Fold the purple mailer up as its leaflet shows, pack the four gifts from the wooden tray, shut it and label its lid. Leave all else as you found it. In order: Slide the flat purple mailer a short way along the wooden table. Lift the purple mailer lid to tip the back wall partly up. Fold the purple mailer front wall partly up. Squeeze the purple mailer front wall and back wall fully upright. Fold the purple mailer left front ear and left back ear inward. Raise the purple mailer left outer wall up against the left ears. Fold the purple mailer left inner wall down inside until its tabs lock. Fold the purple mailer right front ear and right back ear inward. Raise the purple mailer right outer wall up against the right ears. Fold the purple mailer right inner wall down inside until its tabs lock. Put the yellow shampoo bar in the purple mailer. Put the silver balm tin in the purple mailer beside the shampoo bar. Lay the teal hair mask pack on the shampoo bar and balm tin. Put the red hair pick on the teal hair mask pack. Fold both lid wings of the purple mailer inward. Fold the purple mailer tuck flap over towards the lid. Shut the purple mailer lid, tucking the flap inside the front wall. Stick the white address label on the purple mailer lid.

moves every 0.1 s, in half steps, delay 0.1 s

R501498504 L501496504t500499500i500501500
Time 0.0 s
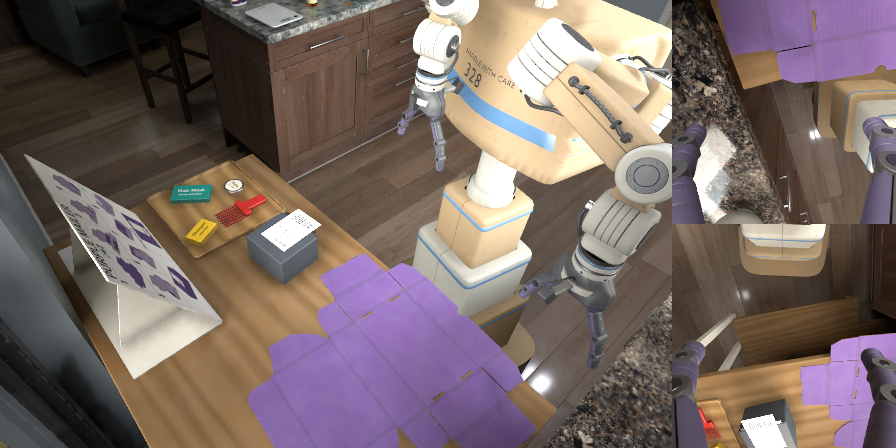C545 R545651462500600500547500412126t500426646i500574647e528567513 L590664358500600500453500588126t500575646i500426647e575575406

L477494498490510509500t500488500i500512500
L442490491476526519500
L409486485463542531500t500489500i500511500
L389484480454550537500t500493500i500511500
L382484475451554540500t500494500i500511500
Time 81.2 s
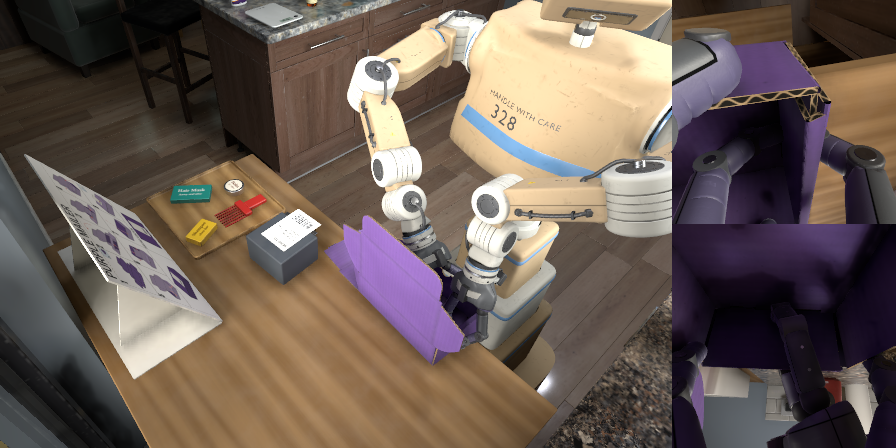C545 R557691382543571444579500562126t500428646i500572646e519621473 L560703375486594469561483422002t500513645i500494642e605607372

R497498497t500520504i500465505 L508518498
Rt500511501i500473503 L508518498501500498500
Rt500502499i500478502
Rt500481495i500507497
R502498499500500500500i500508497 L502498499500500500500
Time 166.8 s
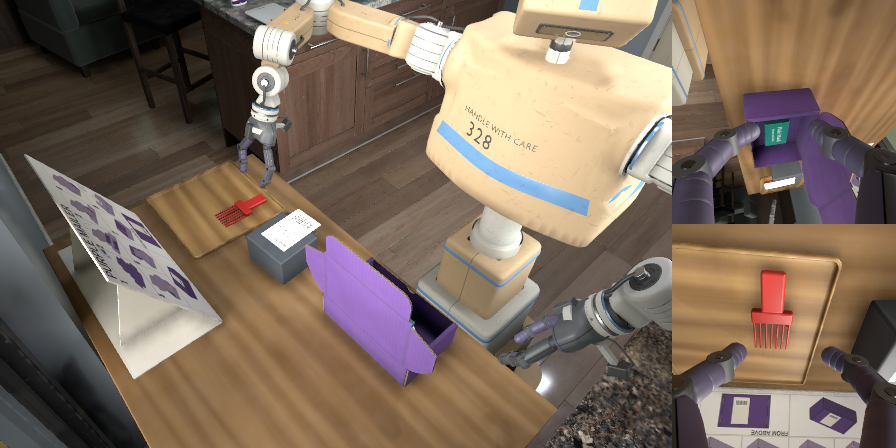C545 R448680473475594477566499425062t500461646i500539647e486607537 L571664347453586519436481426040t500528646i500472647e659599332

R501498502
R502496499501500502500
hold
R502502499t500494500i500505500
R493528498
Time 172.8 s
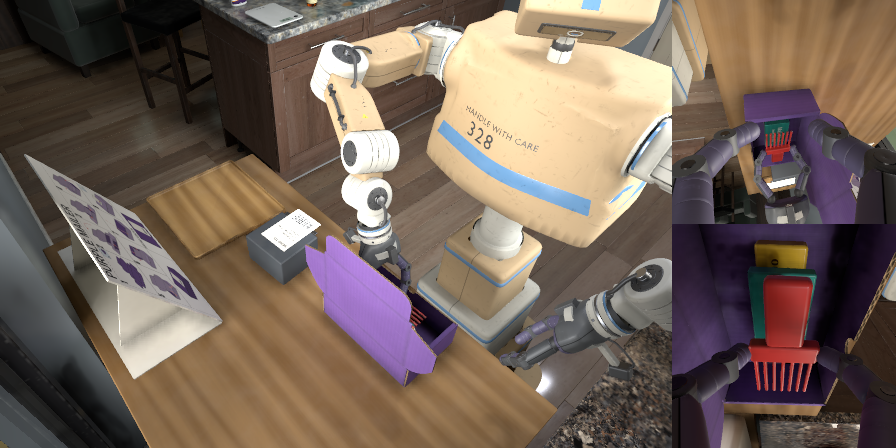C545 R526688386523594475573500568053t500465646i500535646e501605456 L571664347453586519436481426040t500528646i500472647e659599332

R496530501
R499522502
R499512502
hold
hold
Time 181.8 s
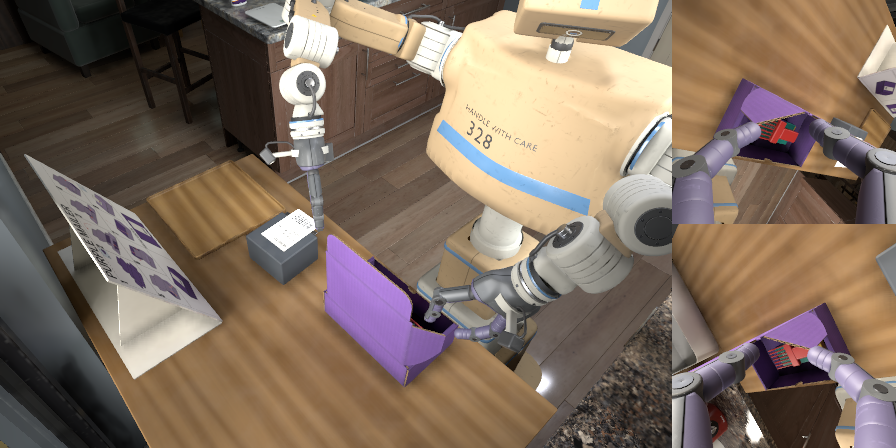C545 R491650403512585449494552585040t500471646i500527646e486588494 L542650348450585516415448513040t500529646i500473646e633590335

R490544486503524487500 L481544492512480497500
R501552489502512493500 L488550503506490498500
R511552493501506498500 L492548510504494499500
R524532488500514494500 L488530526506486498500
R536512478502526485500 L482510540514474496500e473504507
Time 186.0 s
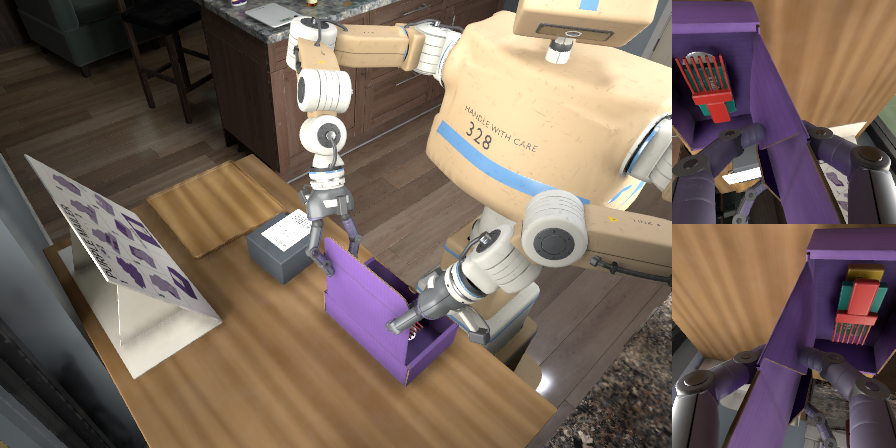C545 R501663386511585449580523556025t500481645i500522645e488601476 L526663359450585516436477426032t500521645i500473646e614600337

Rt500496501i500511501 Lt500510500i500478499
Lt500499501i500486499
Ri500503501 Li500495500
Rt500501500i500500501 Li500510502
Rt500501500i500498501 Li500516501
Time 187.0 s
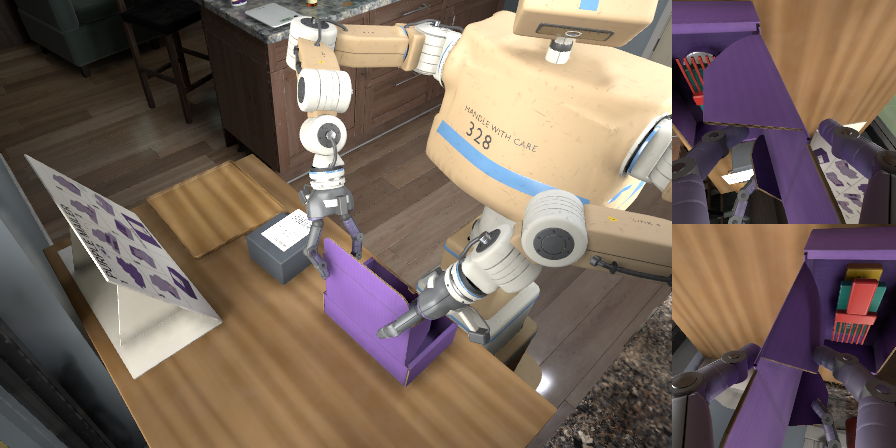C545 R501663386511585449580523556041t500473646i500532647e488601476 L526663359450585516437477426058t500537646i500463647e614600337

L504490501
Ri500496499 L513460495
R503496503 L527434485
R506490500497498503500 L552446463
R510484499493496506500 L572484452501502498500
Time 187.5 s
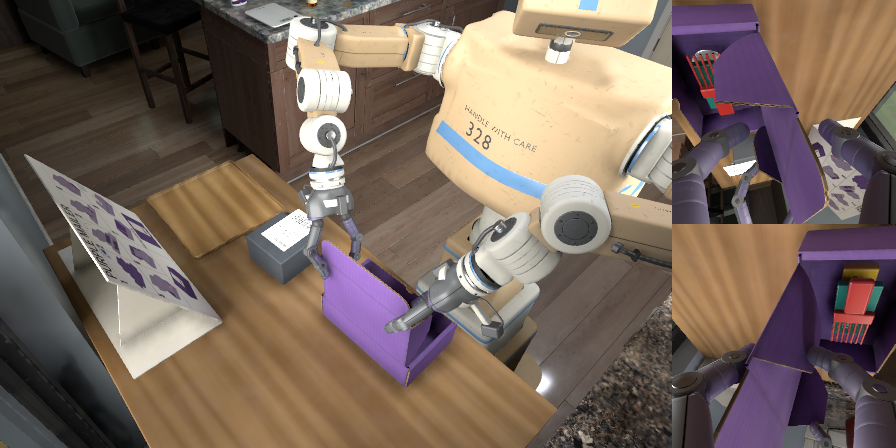C545 R501663387511585449580523556037t500473646i500527646e488601477 L529655356450585516437477426058t500537646i500463647e617596337

R512480497492496508500i500499500 L574530476508506490500
R512478497492494508500 L564564516512510482500e520522489
R512476497489492507500 L554580542513512480500
R512476499489492507500 L548582549513512478500
R512476499490494509500i500499500 L534582549510510483500
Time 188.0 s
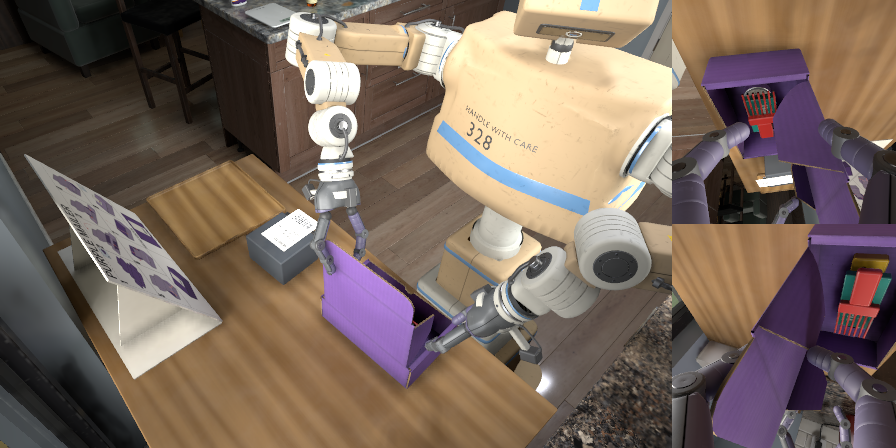C545 R503658385508582443575533558037t500473646i500527646e487600479 L546668356462589527430491429057t500537646i500463647e628600332

R512476497490494509500 L520582544509506487500
R514476496490494509500 L507570533504504493500
R512478499490494509500 L497552519
R512478499492494508500 L495542512
R510480499491494506500 L498530507
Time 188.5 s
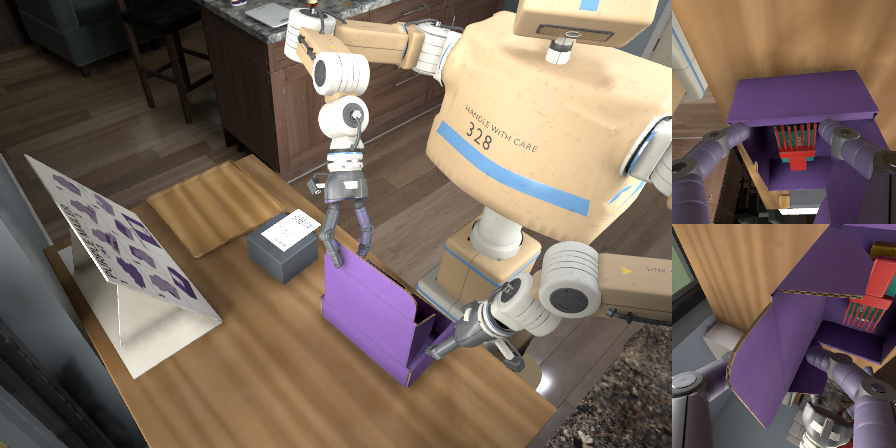C545 R506652384505577436568544558036t500473646i500526646e487598480 L550686364471590532426500433057t500537646i500463647e623610332

R510482499491494506500 L501518502
R508486500493494506500 L503516503
Lt500501501
R500496500
Lt500502501
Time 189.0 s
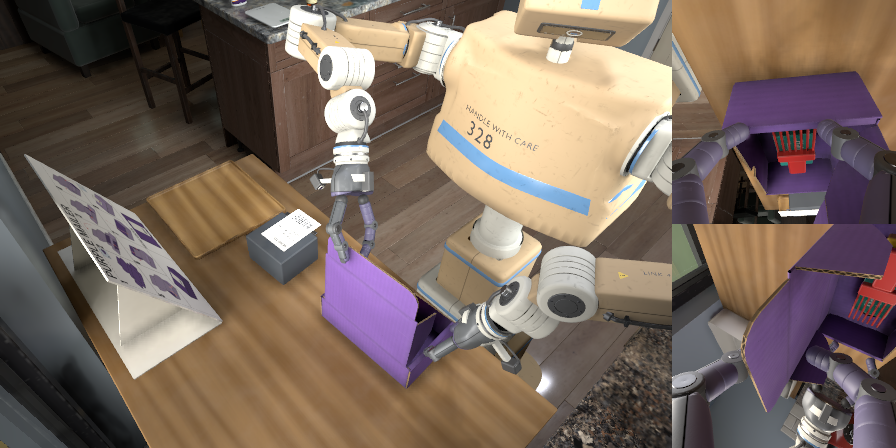C545 R508649383505574432564550559036t500473646i500526646e487597481 L549688365469590532426498433056t500536645i500463646e623612332

Li500501501
R501498502 Lt500503502
hold
Li500502501
R498498501 Li500502501
Lt500504501
hold
Lt500505501i500502501
hold
R499502498488498511500e496500509
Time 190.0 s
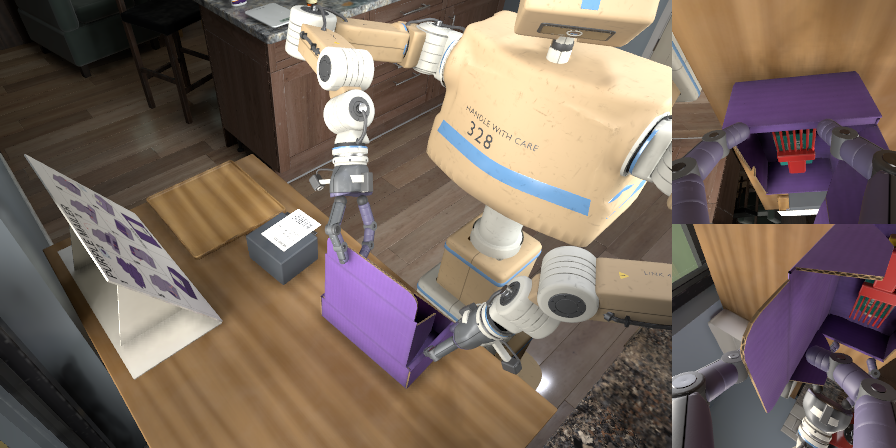C545 R508649383505574433564550559036t500473646i500526646e487597481 L549687365469589532426498433056t500536646i500463646e623612332

R500508492470494528500 Lt500505502i500502501
R503512487457490540500
R504512484450490544500
R502512485450492544500 Lt500506501
R504512491452492544500
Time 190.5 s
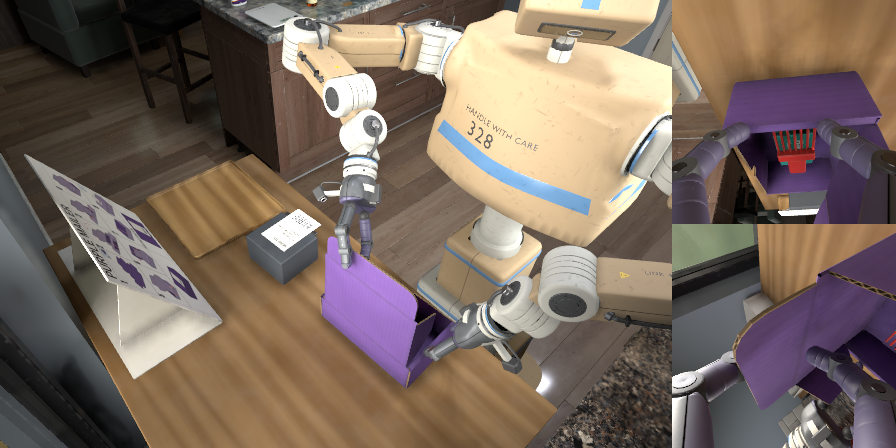C545 R508651378492549413541581542036t500473646i500526646e483605485 L549687365469589532426498432056t500536646i500464647e623612332

R503512497453494543500
R505510503455498541500
R506512507453500543500t500503499i500498500
R504516507452502546500t500507498i500493499
R504516507452502546500t500512497i500488497e543604483 Lt500506501
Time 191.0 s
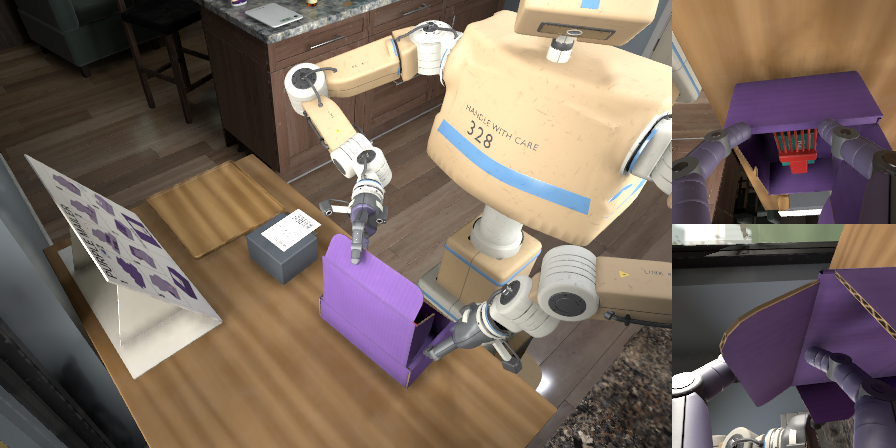C545 R509653378485507401506600506037t500471646i500525646e483634491 L549687365469590532426498432056t500537646i500464647e623612332

R502512508465504534500t500513497i500486496
Rt500510498i500491498
Rt500504500i500499501 Li500500501
Rt500500501i500503502 Li500499500
Rt500498501i500504502
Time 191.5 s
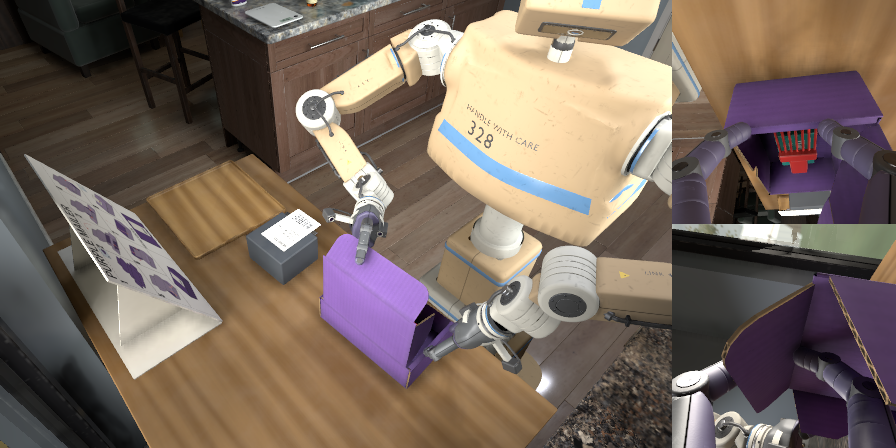C545 R510655379484487402488599488020t500479645i500515644e489648489 L549687365469589532426498433056t500537646i500464647e623612332

R500504500497498503500t500500499i500502500
R501512502495496503500t500502499i500500499
R503520503495498503500t500501499i500503500
R506526507495500503500t500499500i500506501
R508528508499498502500t500488500i500519503
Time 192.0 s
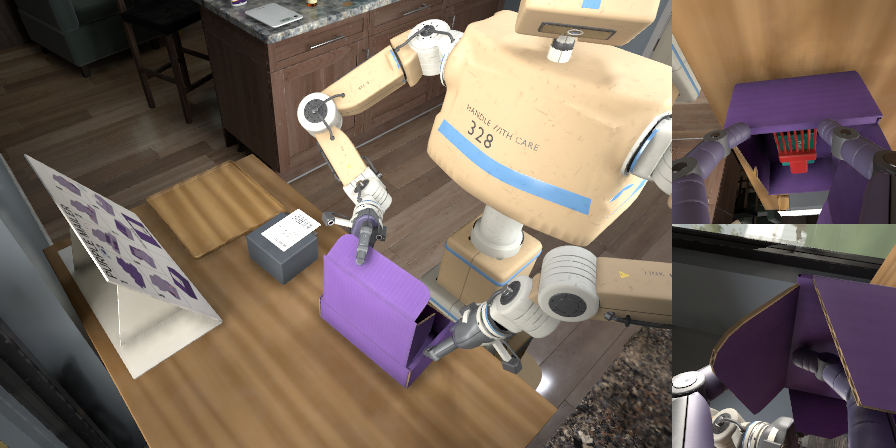C545 R510657380485484402486598486023t500475645i500514643e490650489 L549688365468590532426498433056t500536646i500464647e623612332

R508530506500498500500t500483500i500528503 Lt500507501
R508532506503500497500t500484500i500529502 Lt500507502
R506530507505500495500t500489500i500528502
R503528503505500495500i500522501
R502530501t500502501i500499501 Li500499500
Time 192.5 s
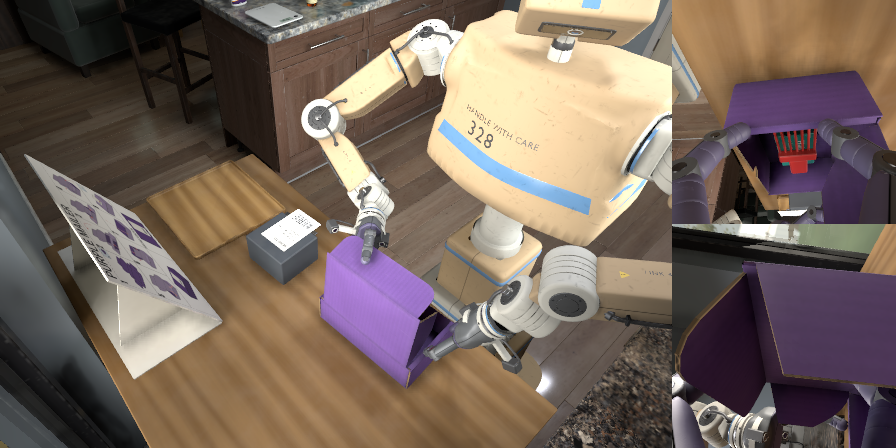C545 R512665382485487402489599489078t500452645i500546646e492654490 L549687365468590531426498432056t500536646i500464647e623612332

R502528501503498497500t500515500i500475498 Lt500508501
R502526501505498495500t500527498i500459493
R500520500507500494500t500533495i500458488
R499518498507500496500t500508500i500511502
R498494499507500496500t500505500e489482497 Li500498501
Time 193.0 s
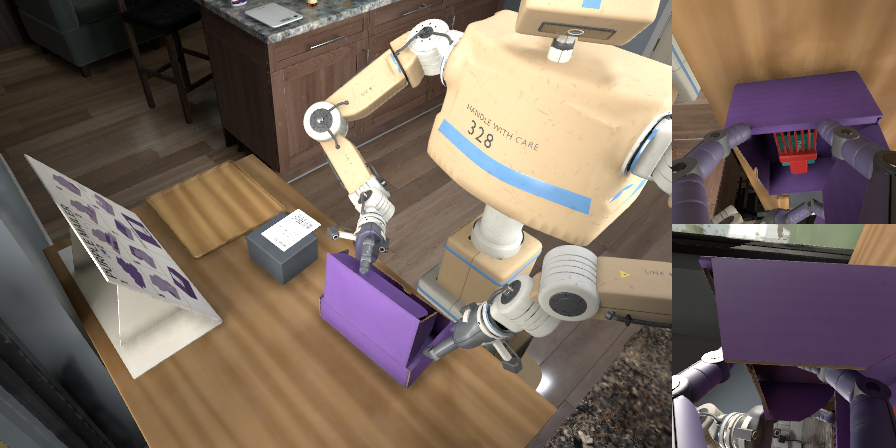C545 R512670382484491402493599492032t500462646i500510639e493656491 L549688365468590531426497432056t500537646i500464646e623612332

R497458497507500494500i500527506e476462496
R497446495518502483500t500501500
R498456492533504469500
R498472492541504460500
R496486493540504463500 Li500498501
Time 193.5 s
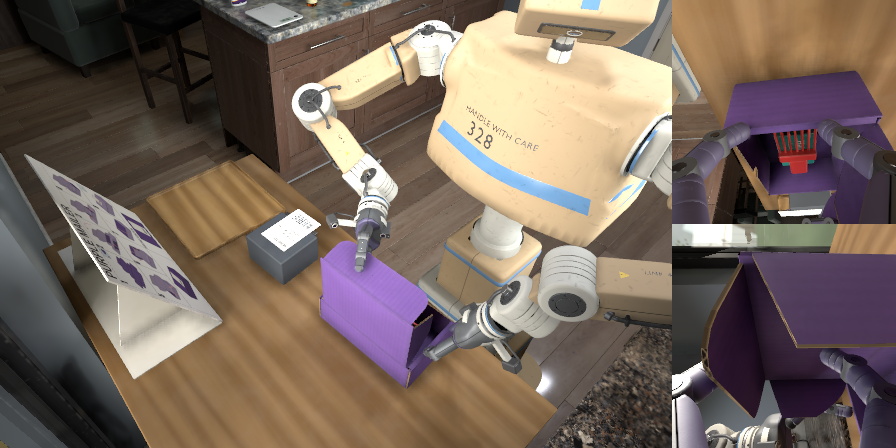C545 R511663380483511402510599510061t500461646i500538646e487645490 L549688365469590532426498433056t500536646i500464646e623612332

R493492496540504465500e477384483
R496498501541504467500t500499500e492388469
R500500506544504464500
R518502522548504461500
R536502542551506460500
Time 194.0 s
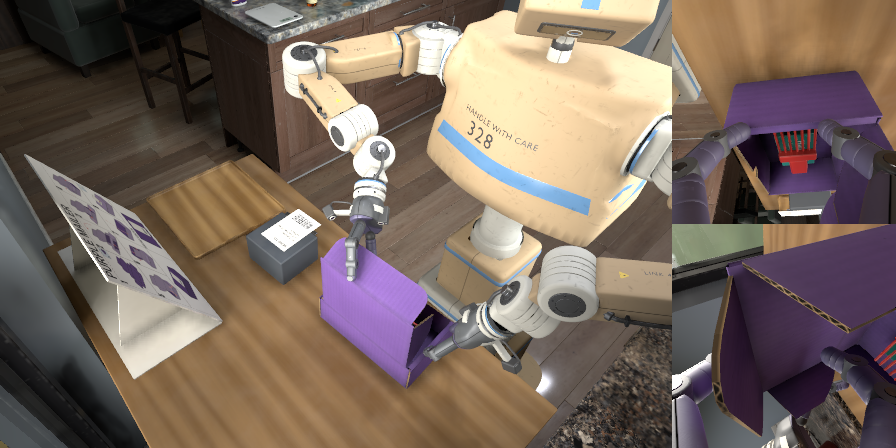C545 R511662380490549413540582541062t500460646i500539646e483619485 L549688365469590532426498433056t500536646i500464647e623612332

R551502553554506461500t500501500
R556508556554506463500 Lt500507502
R557516553554506463500t500506500e525452462
R559520551554504463500 Li500497501
R560528546552502463500t500506500
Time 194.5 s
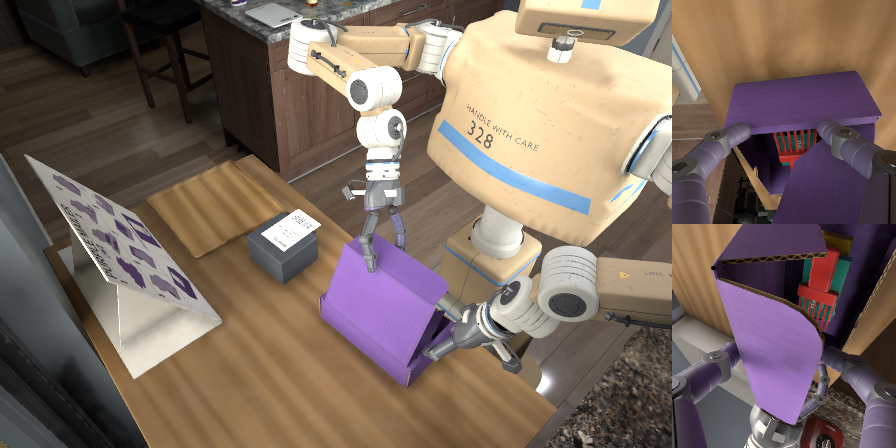C545 R524664393508582443564540566064t500458646i500539646e487602477 L549687365469590532426498433056t500536646i500464647e623612332

R558538541547500467500t500505500
R541552522532500479500t500505500
R527566507516500492500 Li500498500
R506572492501500504500
R493566481490500515500
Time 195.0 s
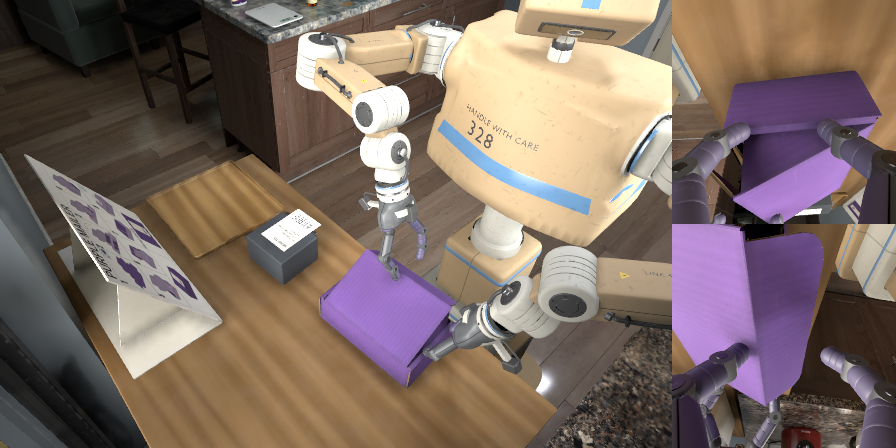C545 R535678399524592469569507572059t500463646i500539646e492605468 L549687365468589532426498433056t500536646i500464647e623612332

R490548484476500527500t500499500 Lt500508501
R492524494464500536500
R493508498467500531500t500498500
R495504495478500520500t500498500
R492504494490500509500t500498500 Lt500507501
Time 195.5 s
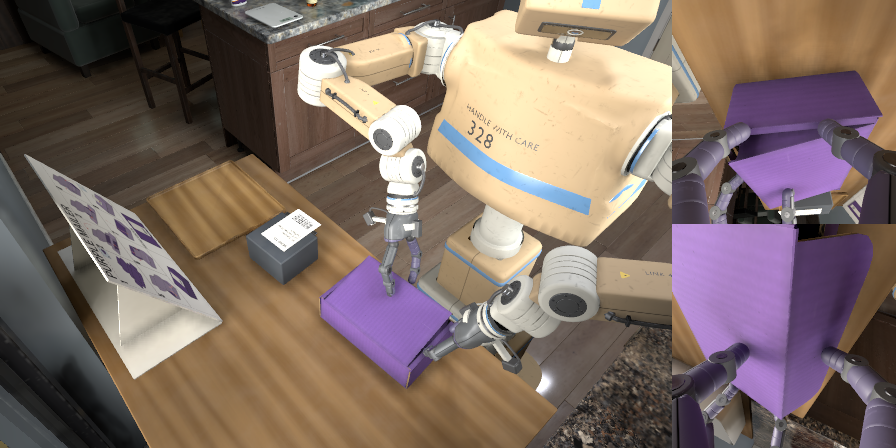C545 R533687396502586448564539567060t500463646i500539646e492612466 L549688365468589531426497433056t500537646i500464646e623612332

R492500492495500503500
R487492491503500497500t500499500
R487486489513500488500
R484480488518500483500i500498501
R486480487520500480500 Li500497501
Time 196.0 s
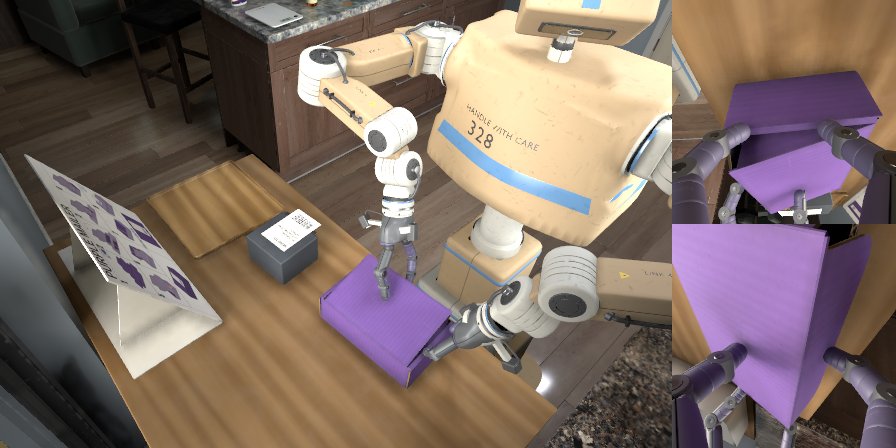C545 R530686393504587451565535568063t500461646i500541646e492612466 L549688365468589532426498433056t500536646i500464646e623612332

R484478486520500480500
R484480486518500481500i500495500
R484480486518500481500i500493500
R486482485518500483500i500492499
R491486488513500488500i500491499 Li500499500
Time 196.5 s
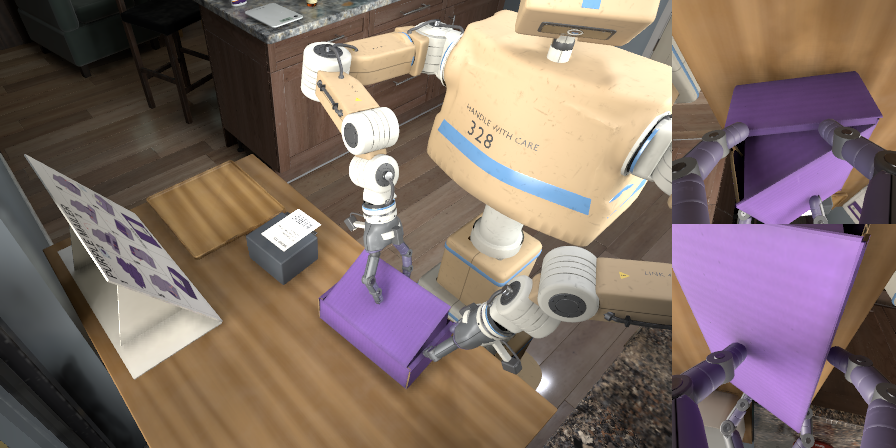C545 R527681390520592467568511572066t500461646i500543647e494609464 L549688365468590531426497433058t500537646i500462647e623612332

Ri500491499 Lt500506502
Ri500491499
Ri500491500 Lt500505502i500499500
Li500501500
Ri500492500
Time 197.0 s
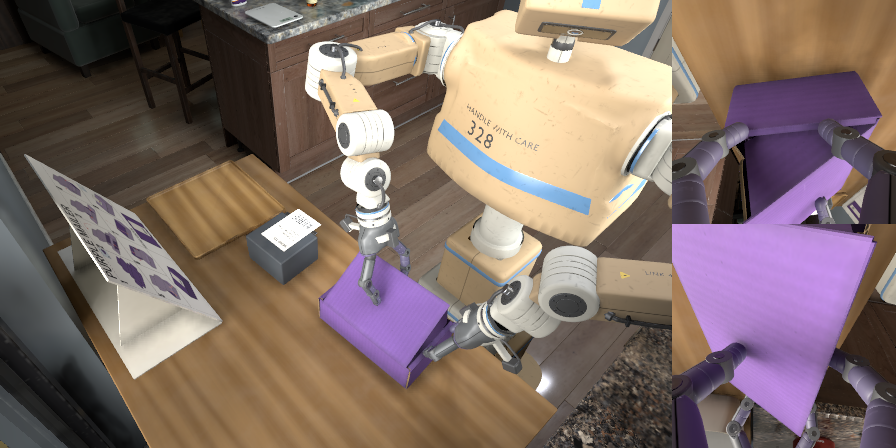C545 R526680389523593471569505573062t500461646i500540646e497607461 L549688364468590531426497432058t500537646i500462647e623612332

hold
hold
Lt500505501
R495500497503500497500 L503516505
R487502491506498492500 L503518505i500502499
R486504487506498492500 L503520505
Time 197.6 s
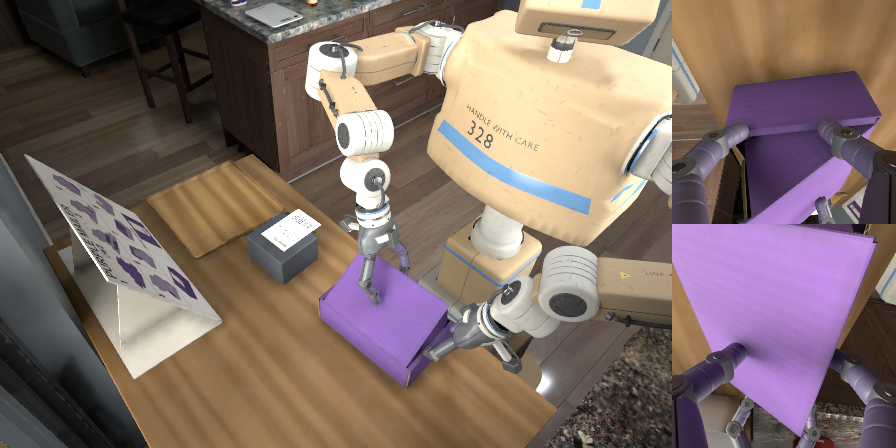C545 R526680388524593472568504573062t500461646i500539647e497607460 L549688365468590531426497432058t500537646i500463647e623612332

R489508490501500498500
R498512499495500505500
R504516507487500514500t500499501 Lt500504502i500500501
R510516514483500515500 Lt500503502
R516516521483500515500e475510529
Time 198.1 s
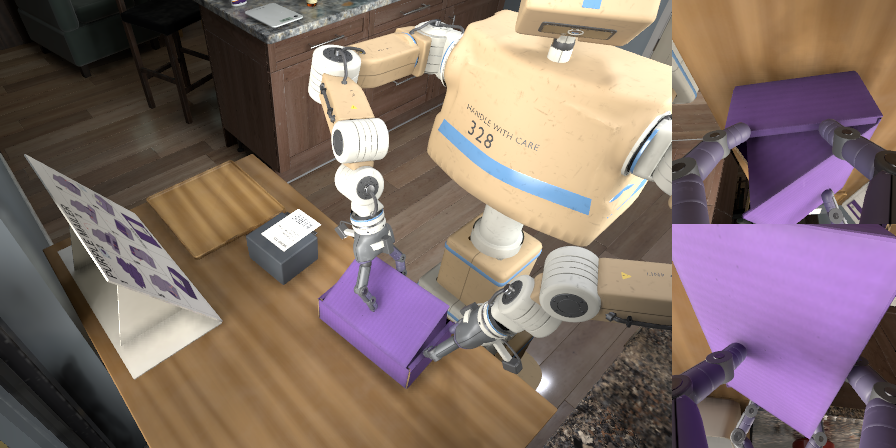C545 R524682387524593471568506574062t500460646i500539647e498608460 L549688365467589531426496432057t500537646i500464646e623612332

R521510524490500509500t500501500 Li500499501
R524502527
R521498524505500495500t500506499
R515502517512500489500t500508499
R509508510517500485500t500509500i500501500
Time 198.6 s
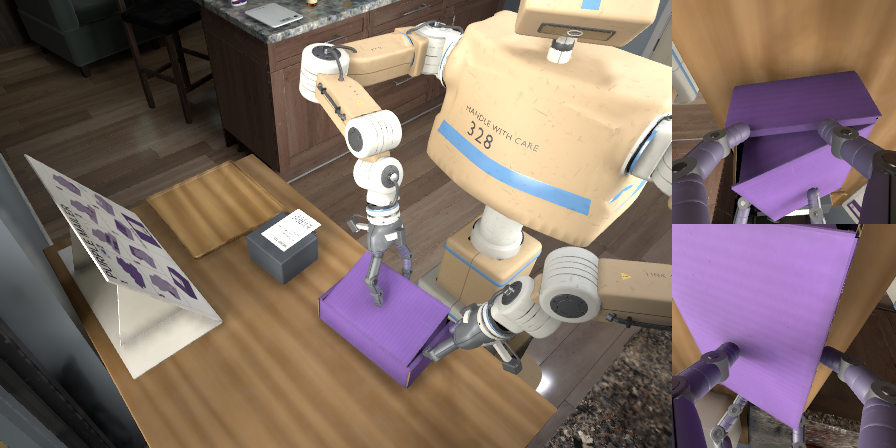C545 R529684392518592464567515572063t500455646i500535647e493610464 L549688364467589531426496433057t500537646i500464647e624612332

R506512507516500483500t500508500i500505500
R503512505513500486500i500506500
R502512506510500491500
R502510506 Li500499500
hold
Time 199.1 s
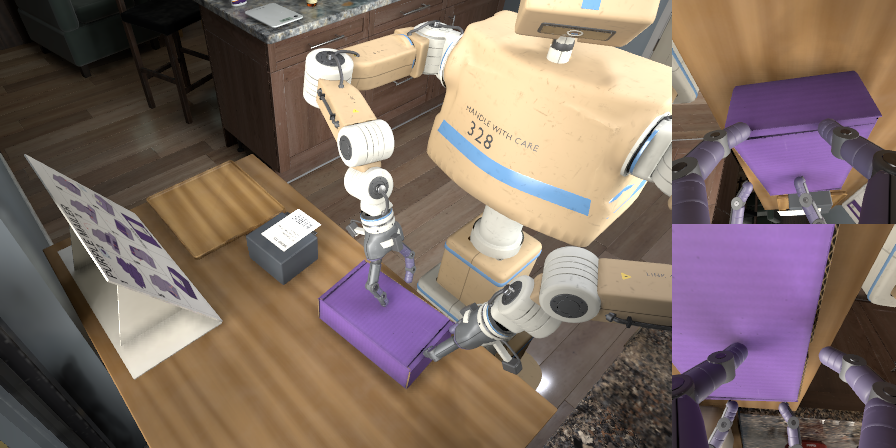C545 R530687393528593475568499573060t500462646i500538646e496611462 L549688364467589531426496433057t500537646i500464647e624612332

Lt500503501
hold
Rt500501499
Rt500501500
hold
R490486517499508488500t500512500i500488500 Lt500489501i500512500
R470460543498524469500t500512500
R448446570495540450500t500512500i500488500 L504512507t500488500i500512500
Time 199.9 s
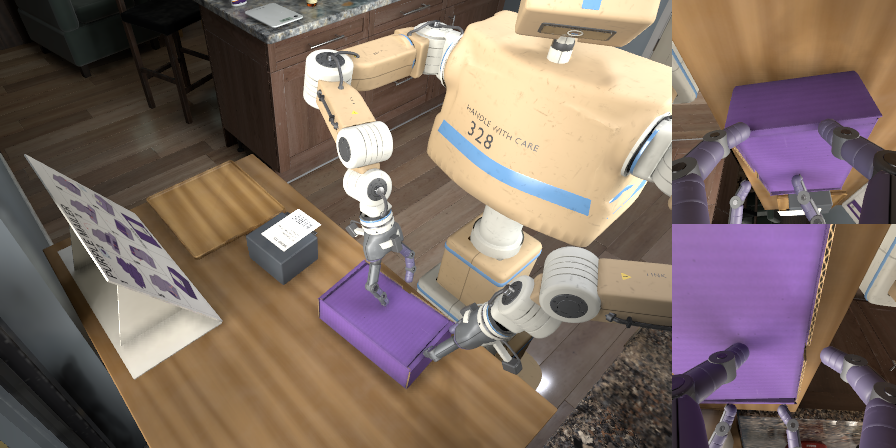C545 R530687394530592475570497572055t500465646i500537646e494612463 L549688364467589531426496432055t500536646i500464647e623612332

R433450592493552436500t500505500i500495500 L505500511t500487500i500512500
R427468608491556428500t500504500i500495500 L503482510504500493500t500487500i500512500
R427486614490560424500t500501500i500499500 L493458504505496497500t500488500i500505500
R429502616490562424500t500506499i500491498 L478440493504490499500t500494500i500506500
R431510615492562423500t500501500i500497500e537548679 L457434485505484503500t500495498i500507498
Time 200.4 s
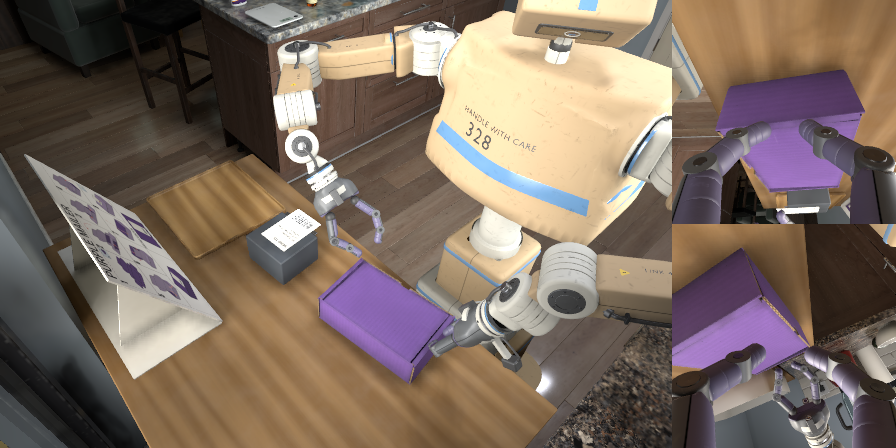C545 R514677416557565449582457538031t500477646i500525646e480626507 L548684365469589532427499431020t500519646i500482647e623610332

R428516612492562422500t500505499i500492498 L445438479505480505500t500488495i500520492
R427522606490564422500t500498501i500501501 L442448478506478507500t500499500i500501500
R425532600489566420500 L456464483503484505500
R426540590490564422500 L481482492503492503500
R432544578489560428500t500498500
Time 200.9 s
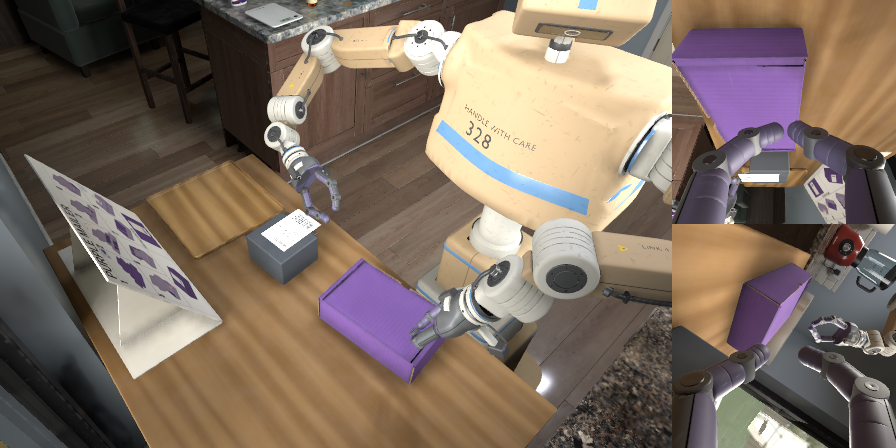C545 R494681443547521414545411504025t500479646i500520646e493635546 L535671360461587530439500421006t500513645i500490645e617605335

R443542565492552438500
R458532546494538454500 L504500499
R481514522496520476500
hold
R502498499
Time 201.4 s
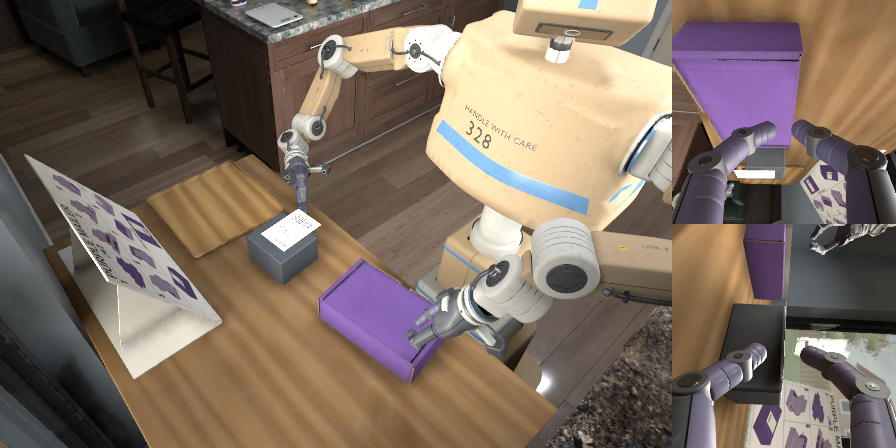C545 R480689457517501401500400499028t500477646i500521646e502644553 L534670360460586531440500420012t500514646i500486646e617605335

hold
hold
hold
R506496498 L506498498
hold
hold
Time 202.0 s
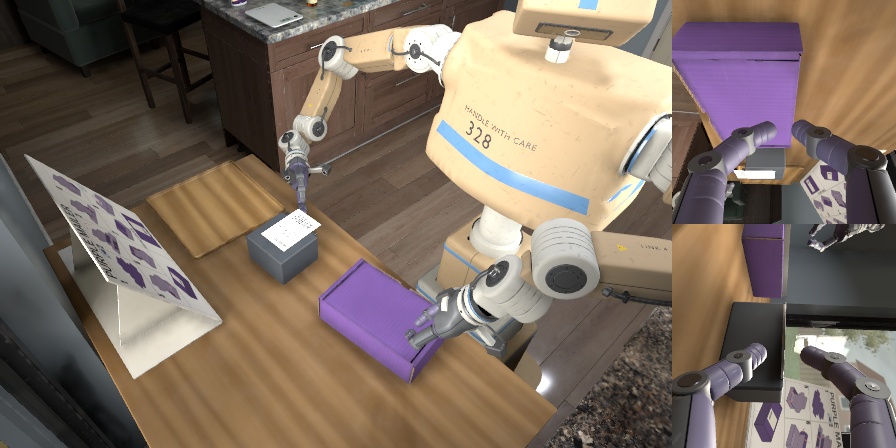C545 R480689457516500401500400500028t500477646i500521646e502644553 L534670360460586531440500420012t500514646i500486646e617605335

R504498499
hold
R503498497
R506496482 L504498499
R507496465500502500500
R508496459
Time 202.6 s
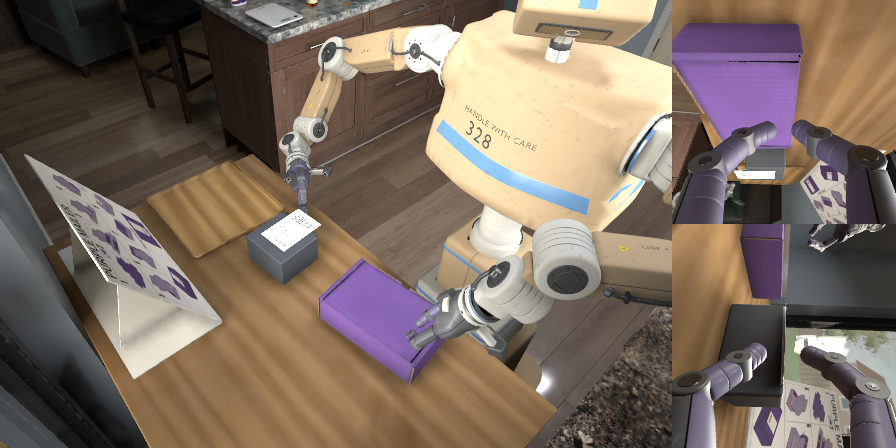C545 R481689454516500401500400500028t500477646i500521646e502644552 L535670359460586531440500420012t500514646i500486646e618605335

R510496460
R508496469
R507498478
R505498486
R505498495
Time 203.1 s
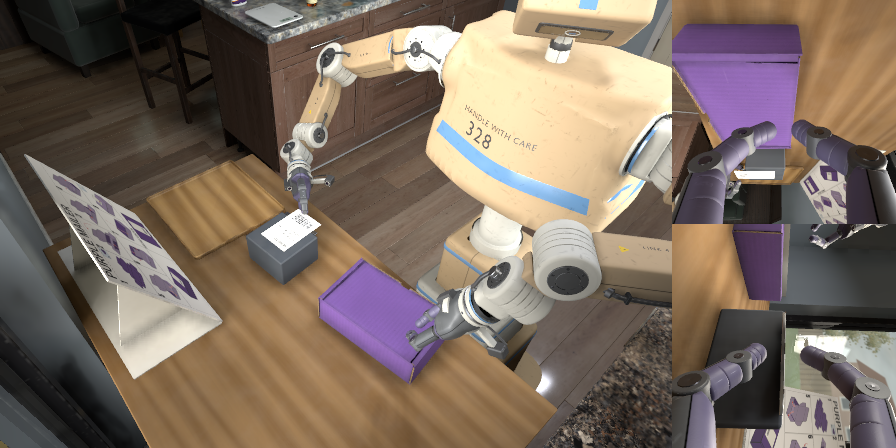C545 R482689445515500401500400500028t500477646i500521646e501647549 L535670359460586531440500420012t500514646i500486646e618605334

hold
hold
Rt500505500i500495500
hold
Rt500505500i500495500
Rt500505500i500495500
